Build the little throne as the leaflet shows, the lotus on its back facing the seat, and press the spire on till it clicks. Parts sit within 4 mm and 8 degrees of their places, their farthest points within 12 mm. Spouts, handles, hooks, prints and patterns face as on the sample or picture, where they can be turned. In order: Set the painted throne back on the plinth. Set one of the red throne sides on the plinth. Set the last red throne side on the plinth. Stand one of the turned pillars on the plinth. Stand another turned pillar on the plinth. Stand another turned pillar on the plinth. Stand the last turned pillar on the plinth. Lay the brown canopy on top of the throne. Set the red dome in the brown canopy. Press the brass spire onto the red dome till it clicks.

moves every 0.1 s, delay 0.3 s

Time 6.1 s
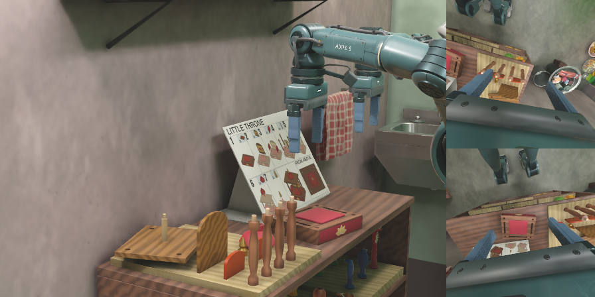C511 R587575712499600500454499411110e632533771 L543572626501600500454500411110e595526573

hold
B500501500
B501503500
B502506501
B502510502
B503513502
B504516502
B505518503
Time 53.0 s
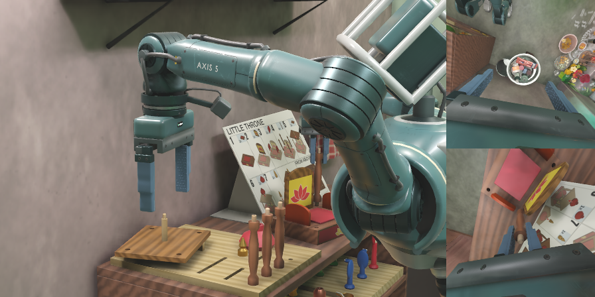C511 R565611765498600500400498492023e621567715 L481572523501600500465500406110e538526476

hold
R501507500499500500500
hold
hold
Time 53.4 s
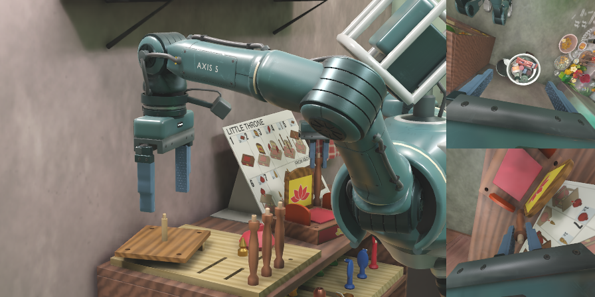C511 R565613765498600500400498492023e621568715 L481572523501600500465500406110e538526476

R501503501
R501500501499500500517
R500499501
hold
R500498500
hold
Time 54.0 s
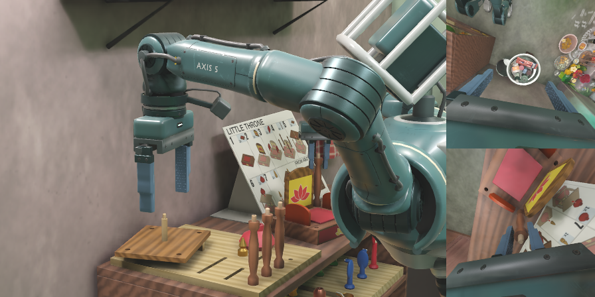C511 R565614765498600499400498492038e621568715 L481572523501600500465500406110e538526476

hold
hold
R500491500
R500481500
R498467497
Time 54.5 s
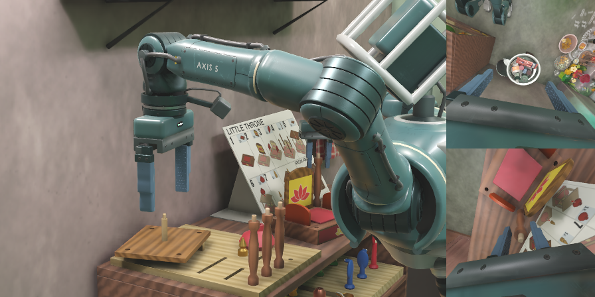C511 R565613765498600499400498492040e621567715 L481572523501600500465500406110e538526476

R497461490
R492467473
R488482457
R485494449
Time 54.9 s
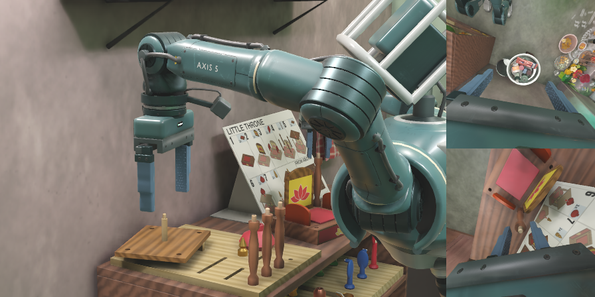C511 R564601763498600499400498492040e620565715 L481572523501600500465500406110e538526476

R484499446
R484502444
R485502444
R485503445
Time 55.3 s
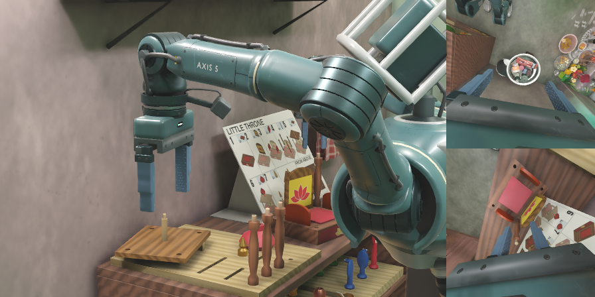C511 R558596744498600500400498492040e623567714 L481572523501600500465500406110e538526476

R484503445
R484502445e491487500
R485502445e488484500
R485502444e484482500
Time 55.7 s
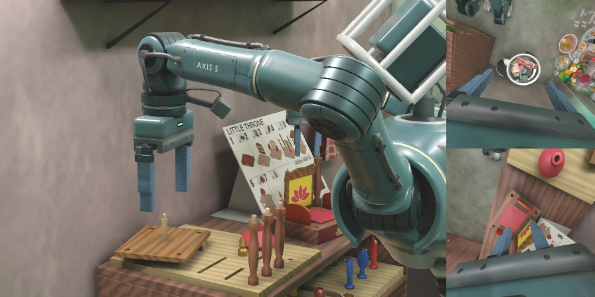C511 R551597721498600500400498492040e623567714 L481572523501600500465500406110e538526476

R484503444499499500500e478482500
R484502445
R484503445
R484502444
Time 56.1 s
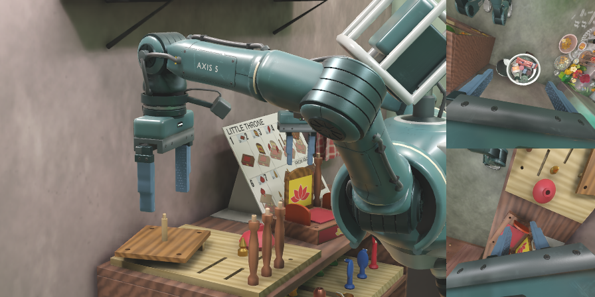C511 R544597698498600501400499492040e616560715 L481572523501600500465500406110e538526476

R484502445
R485504448e463474489
R487505452e465476487
R489507460e468482487
